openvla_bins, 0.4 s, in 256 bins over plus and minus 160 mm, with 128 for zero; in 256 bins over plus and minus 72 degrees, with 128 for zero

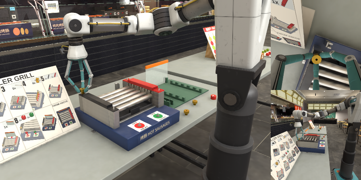R -240 -2 1062, 4 93 37, 83 -24 51, 20, tips 0 -15 199, 15 9 199, -14 9 199. Base. Camera 1326, -2 -93 -37

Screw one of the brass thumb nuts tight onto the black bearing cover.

129 128 128 128 107 120 34 128 119 131 142 133 132 115 136 133 128 128 128
